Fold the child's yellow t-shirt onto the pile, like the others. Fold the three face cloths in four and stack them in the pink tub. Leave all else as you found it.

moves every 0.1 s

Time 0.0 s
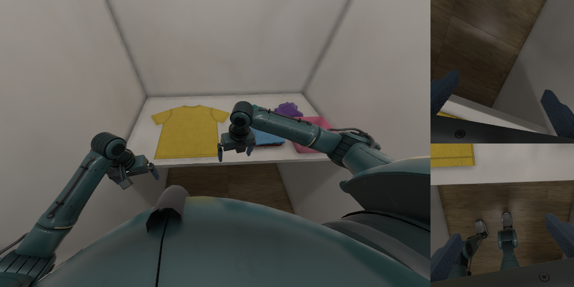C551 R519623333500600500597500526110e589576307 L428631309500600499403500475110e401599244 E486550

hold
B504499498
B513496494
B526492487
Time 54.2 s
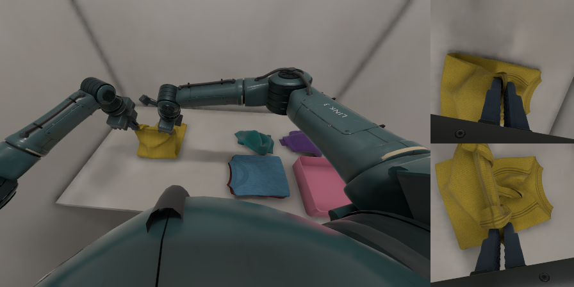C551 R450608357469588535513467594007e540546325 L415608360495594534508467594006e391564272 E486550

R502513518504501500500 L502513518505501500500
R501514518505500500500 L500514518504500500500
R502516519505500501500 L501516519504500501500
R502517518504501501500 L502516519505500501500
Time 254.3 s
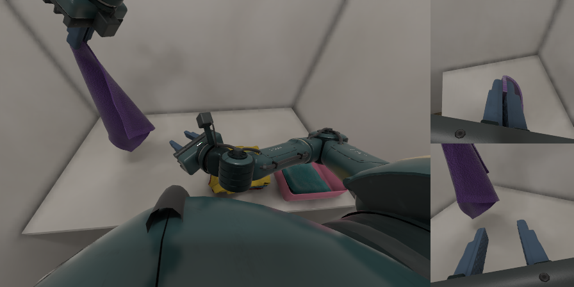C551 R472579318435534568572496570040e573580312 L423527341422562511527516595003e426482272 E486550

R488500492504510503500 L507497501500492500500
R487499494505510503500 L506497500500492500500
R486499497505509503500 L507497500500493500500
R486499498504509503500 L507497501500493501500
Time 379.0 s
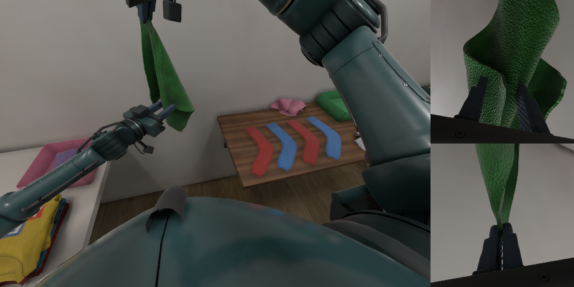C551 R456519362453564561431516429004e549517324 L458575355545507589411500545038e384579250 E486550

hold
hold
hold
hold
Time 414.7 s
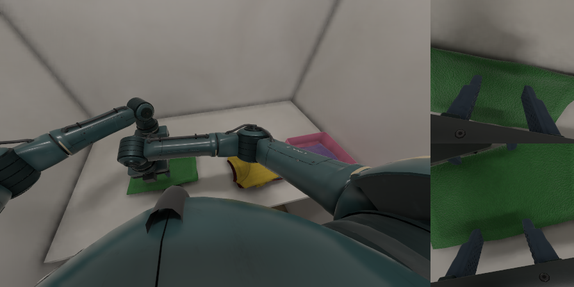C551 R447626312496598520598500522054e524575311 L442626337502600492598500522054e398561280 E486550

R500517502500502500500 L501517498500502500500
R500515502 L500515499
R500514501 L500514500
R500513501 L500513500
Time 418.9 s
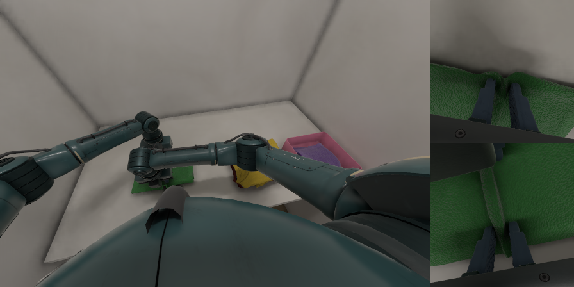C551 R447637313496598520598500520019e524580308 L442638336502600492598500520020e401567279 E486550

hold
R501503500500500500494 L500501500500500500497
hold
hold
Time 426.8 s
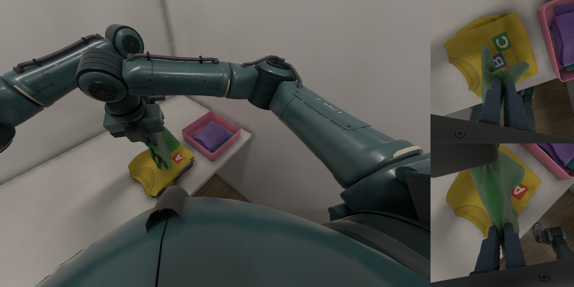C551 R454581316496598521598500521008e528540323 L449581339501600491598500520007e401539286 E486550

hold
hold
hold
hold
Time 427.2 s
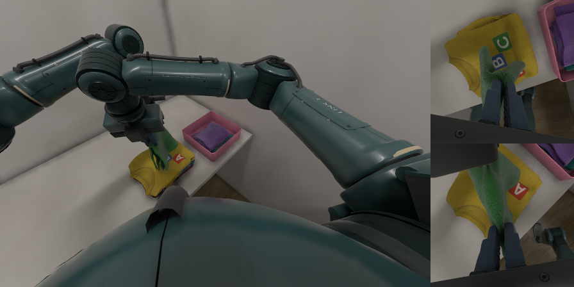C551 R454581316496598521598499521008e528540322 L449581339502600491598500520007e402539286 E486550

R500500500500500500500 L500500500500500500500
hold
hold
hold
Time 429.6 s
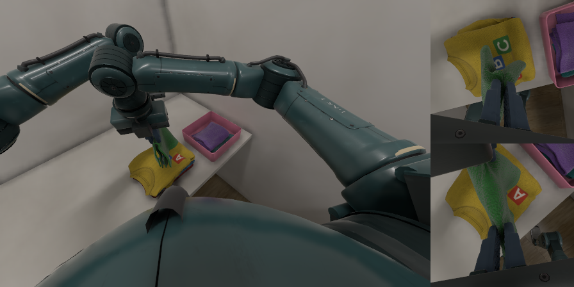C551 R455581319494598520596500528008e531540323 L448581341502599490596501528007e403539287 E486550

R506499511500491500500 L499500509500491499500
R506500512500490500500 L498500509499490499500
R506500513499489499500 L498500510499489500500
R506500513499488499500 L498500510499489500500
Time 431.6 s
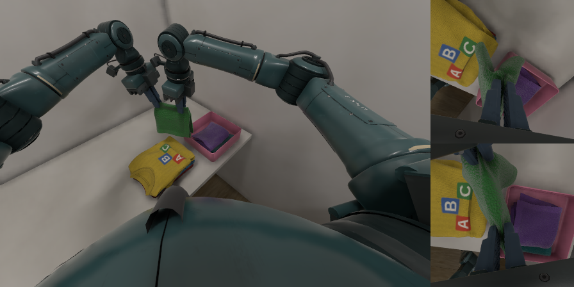C551 R469582356489598515531489595008e546540326 L446582363521598505529489595006e410540291 E486550

R505499521508485497500 L501499510508484497500
R505500522509485497500e504494500 L501500509509484497500
R505500522510486497500 L501500509509484497500
R504500522510486498500 L502500510509484497500
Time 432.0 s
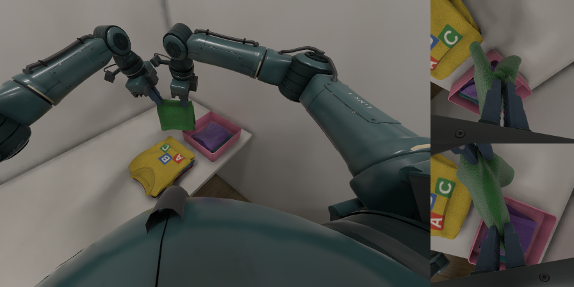C551 R470582365488596525510476597008e547538327 L447581367522595522505476597006e405542288 E486550

R504501522510486498500 L503500509510484498500
R504502522510486498500 L503501509510484499500
R504502522511486498500 L503502509510484500500
R504502522511486498500 L503502509510484500500
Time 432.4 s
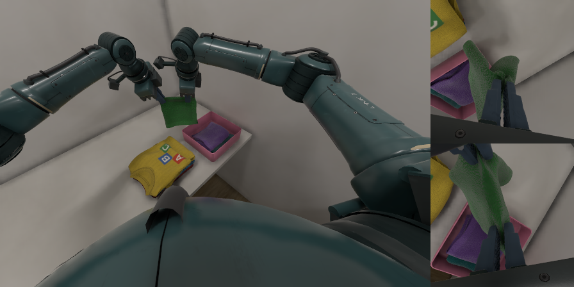C551 R472582374484592535489463592008e550538327 L448582371516590540483463591006e402544286 E486550

R503502521510486499500 L503502509510485500500
R502502521510487500500 L503502509509485501500
R502502521510487500500 L504502509509485501500e504500503
R503502521509488500500 L505502508508486502500e506498504
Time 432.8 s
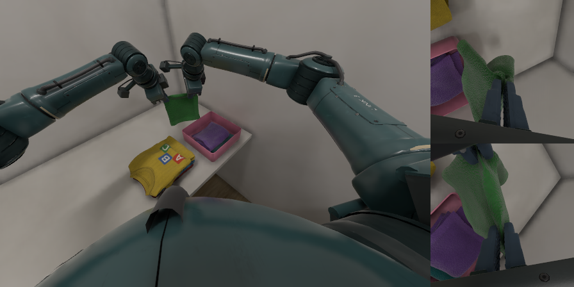C551 R472583382477588542474452584008e553540327 L450583375507585552466453581006e402546286 E486550

R502502520509488501500 L504501508507486502500
R502502520508488501500 L504501508507486502500
R502502519507488501500 L504502508506486502500
R501501518507488501500 L504502508505487502500
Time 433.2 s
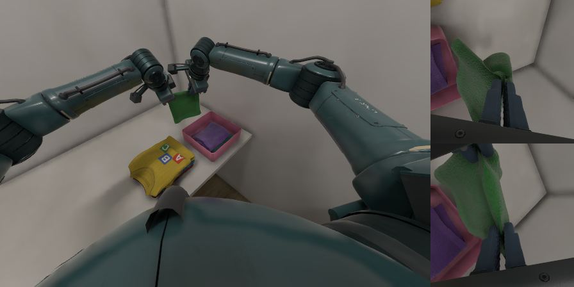C551 R472584390467582546461444573008e555542327 L452583378493579561453444568006e406546289 E486550

R501501517506489501500 L504502508505487502500
R501501517505490501500 L504502507504488503500
R501502516505490501500 L504502507503488502500
R500502515504490501500 L504501507502489502500
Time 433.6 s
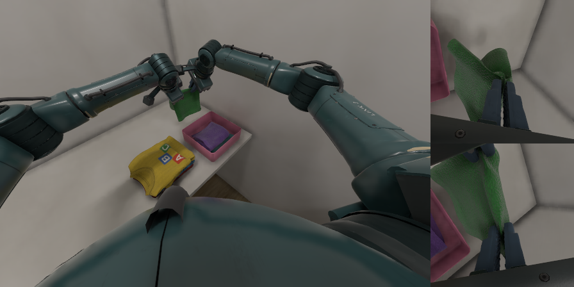C551 R472585397457578546450438560008e556544327 L454584382479575563443439554005e414546292 E486550

R500502515503490500500 L504502507502489501500
R500501514503491500500 L504502506502490501500
R500501513503492500500 L504502506501491501500
R500501511502493499500 L503501505500492501500
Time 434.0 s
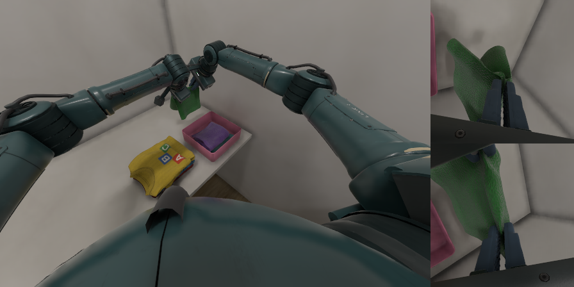C551 R472585402451577542443436551008e552546326 L456585385470573561437437544005e422546295 E486550

R500501507501496499500 L502500502500494500500
L500500500
hold
hold
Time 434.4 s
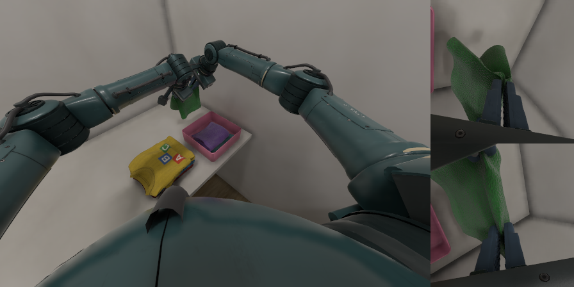C551 R472585403451577541442436550008e550546326 L456585386468573561435437542005e425546296 E486550

hold
hold
hold
hold
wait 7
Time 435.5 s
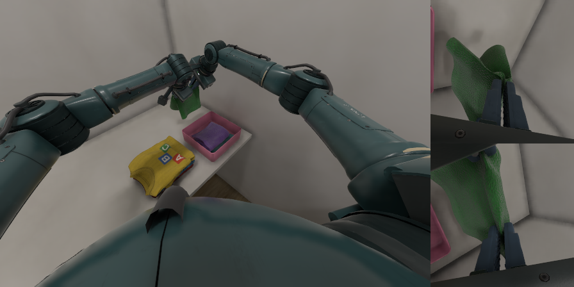C551 R472585404451577541442436550008e550546326 L456585386468573561435437542005e425546296 E486550

R501506500501500500500 L499507499499500501500
R500513500 L499513498
R500517500e501506499 L499517498500500501500
R500516500501500500500e502504499 L499516498
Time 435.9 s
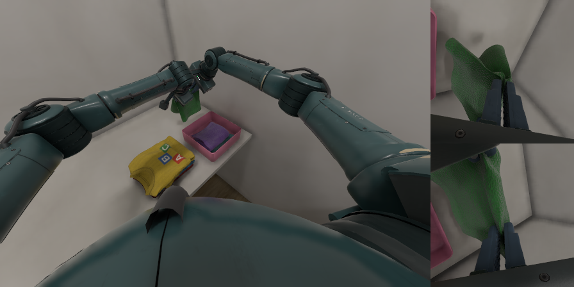C551 R471591403450576541442435550008e551548326 L456590385468572561436436542005e425548295 E486550

R501515499 L499516497
R502514499 L500515497
R502514499501500500500 L500515498500499501500
R503514499 L501514497
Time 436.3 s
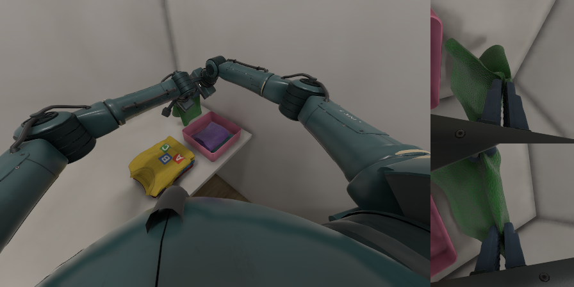C551 R472597403450576542442435549008e551551326 L457596385467572561436436541005e425552295 E486550

R506514496501500501500 L504513494500500501500
R509513493 L508513491501500501500e501504500
R514512489502500501500 L512513488501500501500
R518512486502500501500 L517512484501500501500
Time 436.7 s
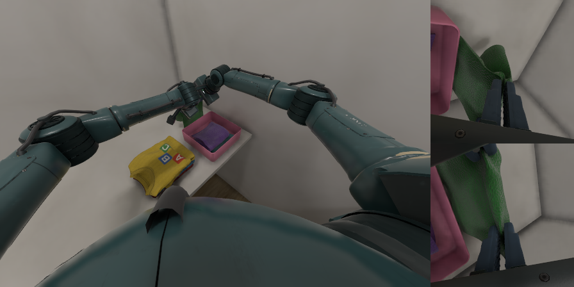C551 R476602399449574543443433548008e558554325 L461601381467571563436434540005e426554295 E486550

R521511484502500501500 L519512482501500501500
R520510484 L519511483501499501500
R519510485501500501500 L518510483501499502500
R519508486501500502500 L517509484501500502500
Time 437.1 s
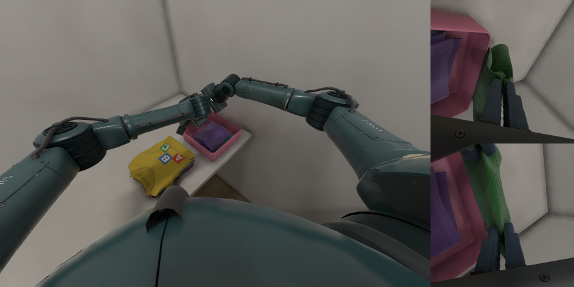C551 R483605393448573544444432547008e571557323 L468605375466569564437433539005e428557294 E486550

R518508486 L516507485501500501500
R518507486502501501500 L516507485501500501500
R517507486e522500492 L516507485502500501500
R517506487501500501500 L515507485
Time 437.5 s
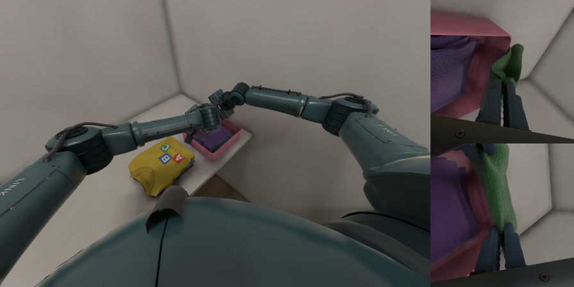C551 R491609386446571545445430546008e581558319 L476608368466567566438431537005e431560294 E486550

R516506488501500501500 L514506486
R515507488 L514507487500499501500
R515507489 L514507487
R515506489 L513507488
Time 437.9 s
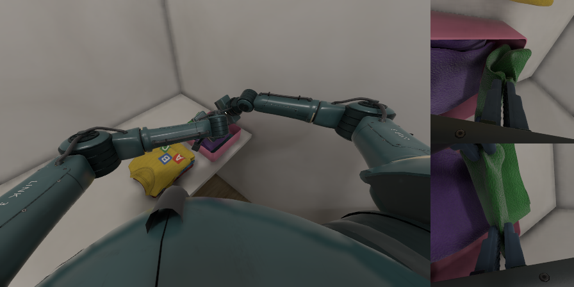C551 R496611382446571545446429546008e588559316 L481611364465566566438430537005e434563294 E486550

R514506489 L512506488e507501500
R513506490 L511507489
R512507491 L512507489
R512507491 L511507489
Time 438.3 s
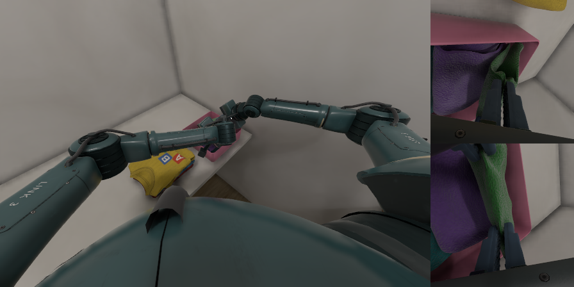C551 R502615377446571545446429546008e593560312 L487614359465566566438430537005e438564293 E486550

R512508491 L510508489
R511507492 L510508490
R511507493 L509507491
R509506493 L508506492
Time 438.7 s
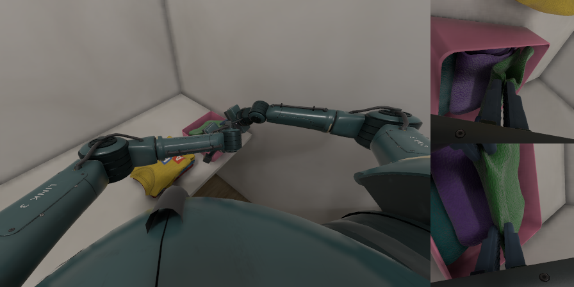C551 R507618373445571545446429546008e598560309 L492617355465566566438430536005e441566293 E486550

R508506494 L506506493
R507505496 L505506494
R506505496 L504505495
R505504497 L504505496
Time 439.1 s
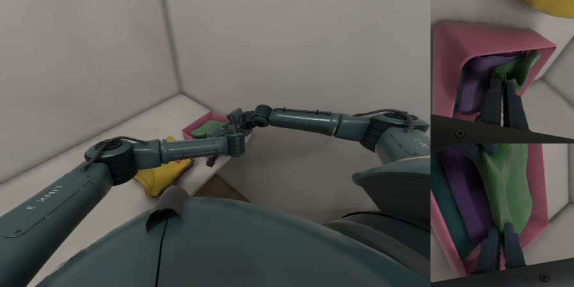C551 R509620371445571545446429546008e600561307 L494619353465566566438430536005e444568292 E486550

R505504497 L503505496
R504503498 L502504497
L501502498
hold
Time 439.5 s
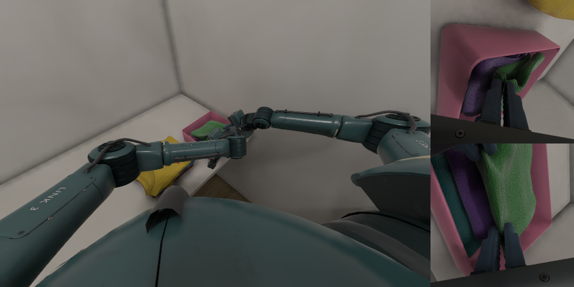C551 R510621370445571545446429545008e601561306 L495620352465566566438430537005e445569292 E486550

hold
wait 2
R500499501500500500507 L498498500499500500510
R499498502500500500514 L497497501499500500517
R498497503 L496496501
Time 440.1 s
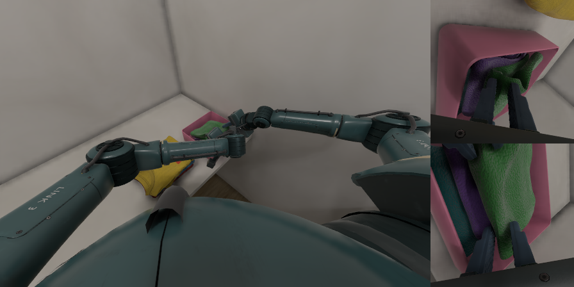C551 R510620371446571545446429545022e601561307 L494619353465567566438431537022e444569292 E486550

R497497502500501500504 L497497501500500501509
R497497501 L498497502
R498498500 L498498501500500500500
R499498501
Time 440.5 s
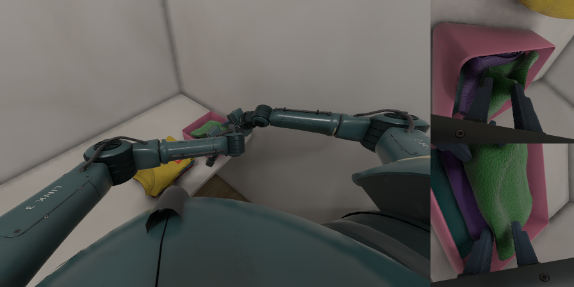C551 R509619371446571546446429546026e600561307 L493618353465566566438431537026e443568292 E486550

R500498500
R502496498 L502497498
R505494496 L503494494
R506491494 L505491491
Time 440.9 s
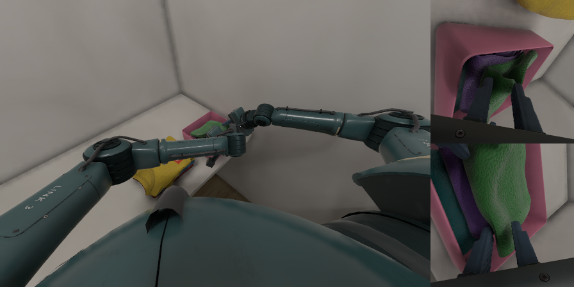C551 R510617370446571546446429546026e601560307 L494617351465566566438431537026e443568292 E486550

R507489493 L505490491
R509488493 L506489490
R508488493500500500503 L505488489500500500503
R504487493498500499500 L504487490498500499500e499493503
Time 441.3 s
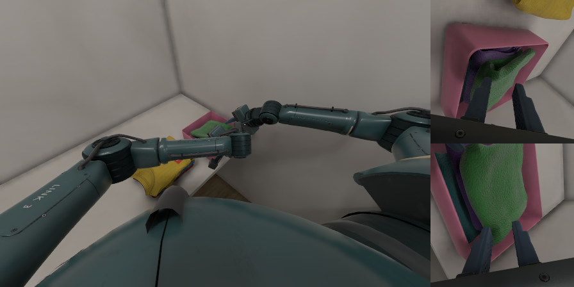C551 R514612367446571546446429546029e605557304 L496612347465567566438431537029e443567293 E486550

R499487494496500497503 L501487491496500498500e496492503
R497486494496501496500 L498487491495500497500
R496487493496501496500 L496487490495500497503
R496487494496501497500 L494487489496500497500
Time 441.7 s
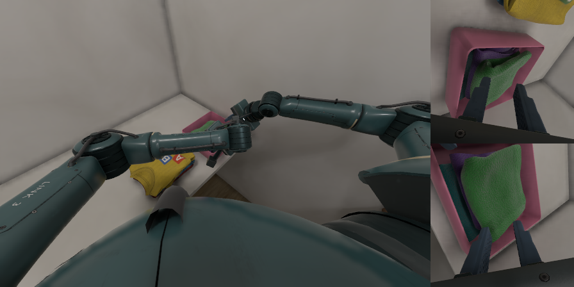C551 R513607365451576542443435551030e605554305 L496606343468573561435436542032e440564294 E486550

R496487494495501497506 L492487488495500497504
R495487494495502496500 L489488487494500497500
R495487494494503496505 L487488485493500497505
R494488495494503496500 L484489483493500497500e479495499
